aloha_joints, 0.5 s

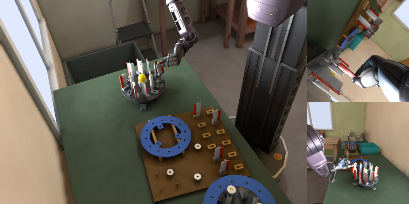R joints 44 70 -116 114 -79 -72 51, 397 -278 1026, 91 -41 -4, 41 91 0, 0, tips 13 34 104, 14 45 105, 5 38 53, -8 35 48, -18 34 44. Torso joints 848. Base. Camera 1045 482 1853, -41 -54 -73, -73 67 -9
[0.762, 1.222, -2.024, 1.991, -1.384, -1.255, 0.887, 0.00, 0.013, 0.034, 0.104, 0.014, 0.045, 0.105, 0.005, 0.038, 0.053, -0.008, 0.035, 0.048, -0.018, 0.034, 0.044, 0.848, 0.000, 0.000, 0.000]

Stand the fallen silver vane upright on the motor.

[0.633, 1.182, -1.905, 1.922, -1.450, -1.316, 0.911, 0.00, 0.014, 0.043, 0.101, 0.016, 0.035, 0.101, 0.005, 0.037, 0.053, -0.008, 0.036, 0.047, -0.018, 0.035, 0.043, 0.849, 0.000, 0.000, 0.000]
